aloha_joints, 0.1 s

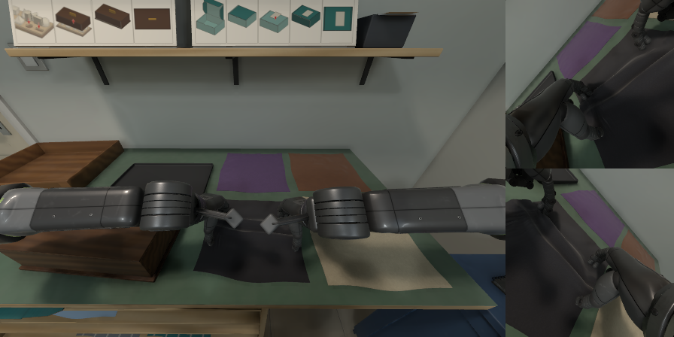R joints 112 43 -98 131 -120 78 -97, 442 -96 15, 0 0 -100, 98 19 0, 73, tips 15 3 124, 24 91 125, 6 90 125, -10 40 66, -21 39 60. L joints 108 43 -94 129 59 -78 78, 455 97 15, 1 0 -100, -98 21 -1, 73, tips 15 -3 124, 24 -91 126, 6 -90 125, -10 -40 66, -21 -39 59. Torso joints 176. Base. Head 0 26. Camera 173 0 412, 81 0 -58, 0 -100 0
[1.882, 0.758, -1.635, 2.250, 1.030, -1.360, 1.356, 0.76, 0.015, -0.003, 0.124, 0.024, -0.091, 0.126, 0.006, -0.090, 0.125, -0.010, -0.040, 0.066, -0.021, -0.039, 0.059, 1.955, 0.744, -1.706, 2.291, -2.096, 1.358, -1.702, 0.76, 0.015, 0.003, 0.124, 0.024, 0.091, 0.125, 0.006, 0.090, 0.125, -0.010, 0.040, 0.066, -0.021, 0.039, 0.060, 0.176, 0.000, 0.000, 0.000, 0.001, 0.449]

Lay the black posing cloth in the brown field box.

[1.878, 0.758, -1.639, 2.253, 1.023, -1.358, 1.358, 1.00, 0.016, 0.016, 0.121, 0.023, -0.102, 0.126, 0.007, -0.112, 0.125, -0.010, -0.040, 0.066, -0.021, -0.039, 0.059, 1.952, 0.744, -1.708, 2.286, -2.090, 1.353, -1.707, 1.00, 0.016, -0.016, 0.121, 0.024, 0.105, 0.124, 0.006, 0.114, 0.124, -0.010, 0.040, 0.066, -0.021, 0.039, 0.059, 0.175, 0.000, 0.000, 0.000, 0.002, 0.449]
